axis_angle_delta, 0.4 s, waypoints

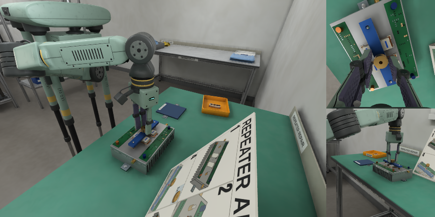R 723 -84 95, 0 0 -100, 98 -18 0, 32. Base. Camera 1020 -356 410, -54 66 -52, 76 64 3

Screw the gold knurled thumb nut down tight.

position: 0.0 0.0 -0.1; rotation: 0.00 0.00 1.00 53.2
base: 0.0 0.0 0.0
